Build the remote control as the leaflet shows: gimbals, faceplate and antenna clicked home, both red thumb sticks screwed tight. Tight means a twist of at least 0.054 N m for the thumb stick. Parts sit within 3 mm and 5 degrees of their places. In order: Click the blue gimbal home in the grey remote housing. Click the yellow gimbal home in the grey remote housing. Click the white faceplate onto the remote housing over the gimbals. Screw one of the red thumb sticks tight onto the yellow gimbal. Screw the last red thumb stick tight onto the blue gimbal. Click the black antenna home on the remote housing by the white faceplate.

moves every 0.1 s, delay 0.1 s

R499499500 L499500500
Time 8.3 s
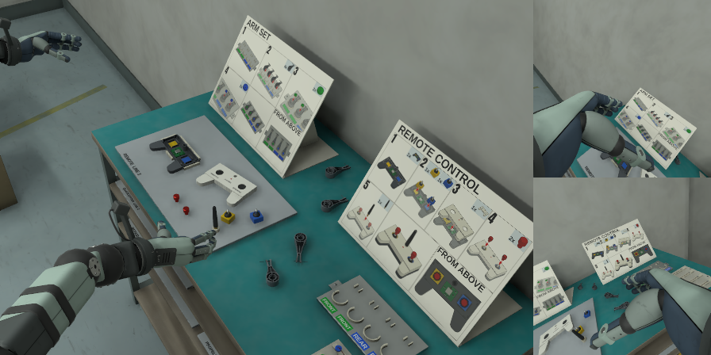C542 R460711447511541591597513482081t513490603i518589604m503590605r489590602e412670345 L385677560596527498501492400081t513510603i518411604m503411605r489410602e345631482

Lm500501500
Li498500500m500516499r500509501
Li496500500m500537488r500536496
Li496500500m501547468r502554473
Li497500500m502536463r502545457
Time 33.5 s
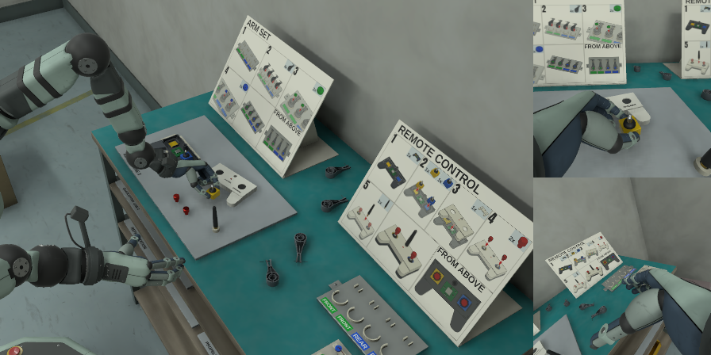C542 R448711434542541581585513449081t513490603i518589604m503590605r489590602e367670356 L462762537560567455440500420011t513478604i513444605m506463557r492466551e400664534

L478480534500486501500m500500497r500500498
L477485536500478501500
L476491536500473500500
L477496537501470500500m500499499r500499498
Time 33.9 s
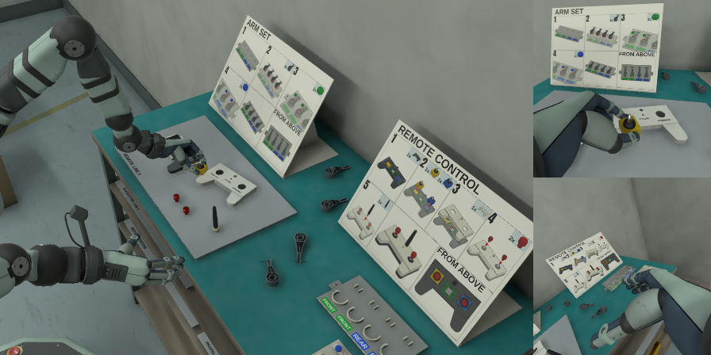C542 R448711434542541581585513449081t513490603i518589604m503590605r489590602e367670356 L453756553569567473464499407011t513478604i513444605m506463554r492466549e396657534

L477499538501469500500
L477499538501469500500
L477499538501469499500
L477500538501469499500m500500499r500499499
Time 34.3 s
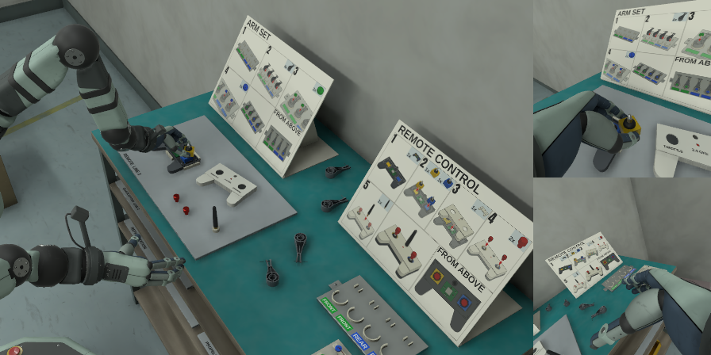C542 R448711434542541581585513449081t513490603i518589604m503590605r489590602e367670356 L443755569574567505507499400012t513478604i513444605m506462553r492465548e399661529

L477504537501469500500
L478508537501471501500
L480513535501476500500
L482517531500482500500
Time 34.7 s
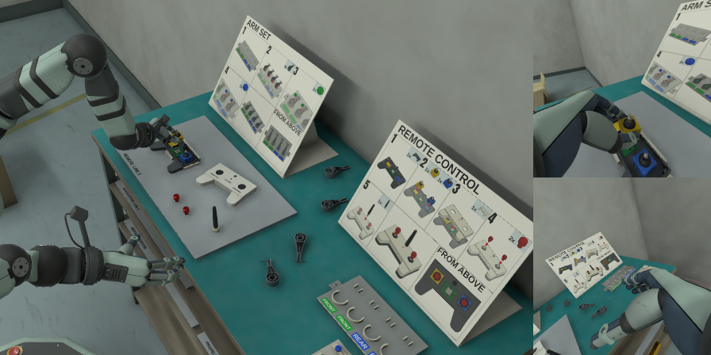C542 R448711434542541581585513449081t513490603i518589604m503590605r489590602e367670356 L434759585566567534546500411012t513478604i513444605m506462552r492464547e403667531

L486519523500490500500
L491517514
L496511506
L498504501500500500500
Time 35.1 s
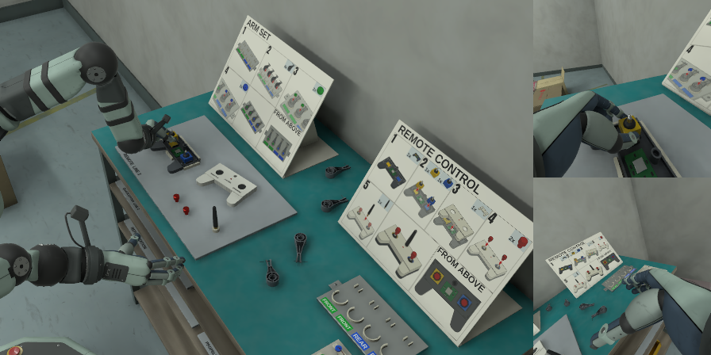C542 R448711435542541581585513449081t513490603i518589604m503590605r489590602e367670356 L430766593563567540554500416012t513478604i513444605m506462552r492464547e405673535

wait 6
L500500500
hold
hold
hold
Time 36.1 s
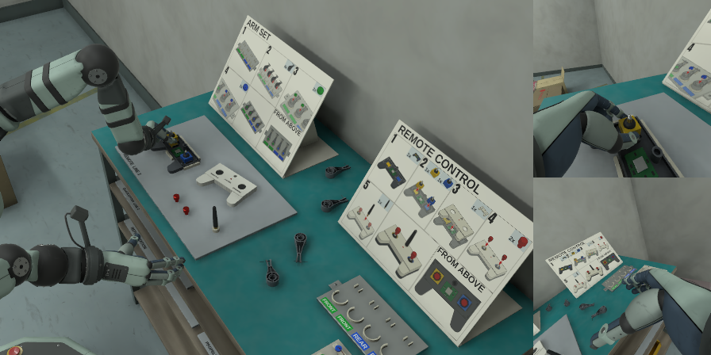C542 R448711434542541581585513449081t513490603i518589604m503590605r489590602e367670356 L431766592563567540554500416012t513478604i513444605m506462552r492464547e406674535

L500501501499499500500
L500504501498499499500
L500505501
L499505500
L499504500
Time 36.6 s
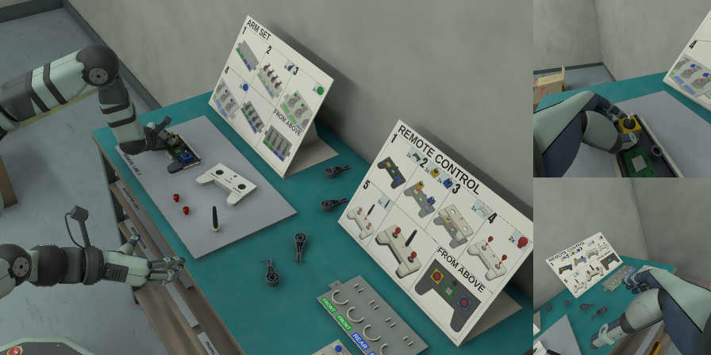C542 R448711435542541581585513449081t513490603i518589604m503590605r489590602e367670356 L431768593563567539554498416012t513478604i513444605m506462552r492464547e406675536

L499503500
hold
hold
hold
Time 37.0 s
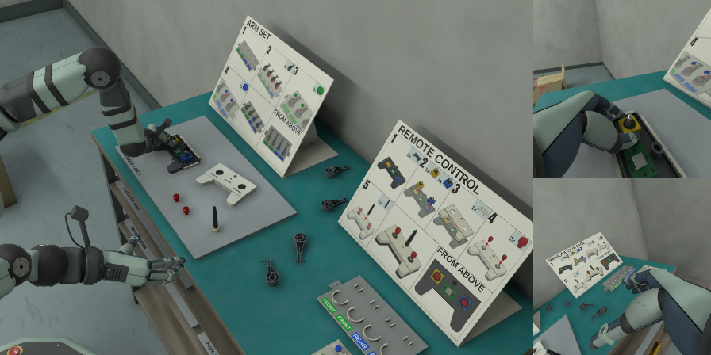C542 R448711434542541581585513449081t513490603i518589604m503590605r489590602e367670356 L431769593563567539554498416014t513480604i513443605m506462552r492464547e406676536

Lt501493498i501507498
Lt500501500i500501500
Li500499500
hold
Lt501500500i500499500
Lt500501500i500499500
Lt500502500i500498500
hold
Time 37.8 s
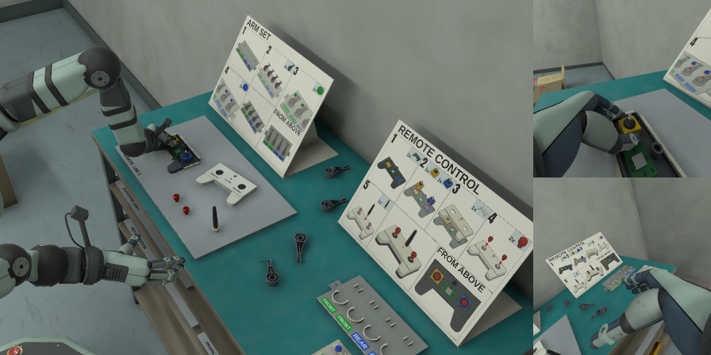C542 R448711434542541581585513449081t513490603i518589604m503590605r489590602e367670356 L431769593563567539554498416016t513480604i513442605m506462552r492464547e406676536

L499497500t500501500i500499500m500500502r500501501
L499494500502501501500m500501505r500501504
L499492500m500501507r500502505
L499493500m500501506r500502505
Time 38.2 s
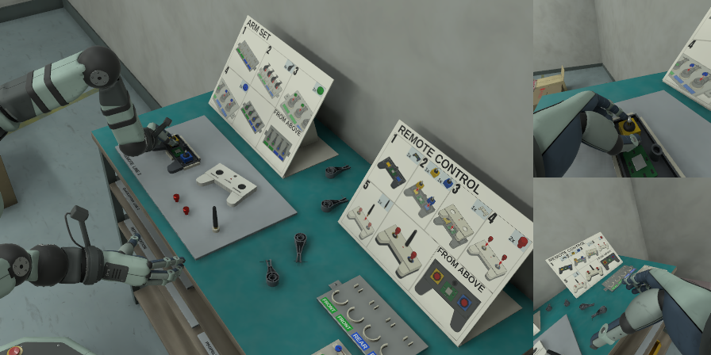C542 R448711434542541581585513449081t513490603i518589604m503590605r489590602e367670356 L431767592563567540554500416017t513481604i513441605m506463557r492466550e406675535

L499494500m500500505r500501505
hold
Li500499500
Lm500500501
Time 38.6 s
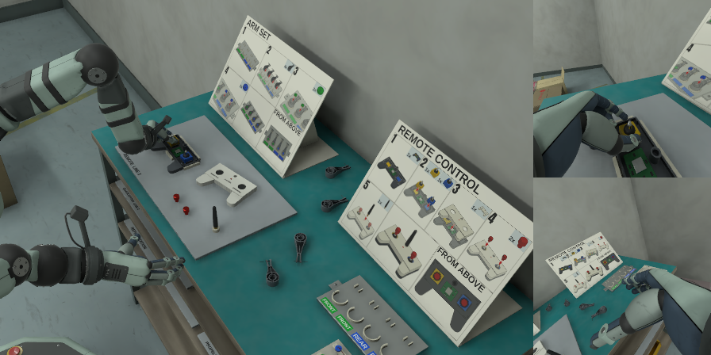C542 R448711434542541581585513449081t513490603i518589604m503590605r489590602e367670356 L431766592563567540554500416017t513481604i513440605m506464562r492467555e405673535

L499500500
Lt500497500i500504500
Lt500495500
Li500505500
Lt500496500i500505500
Lt500496500i500505500
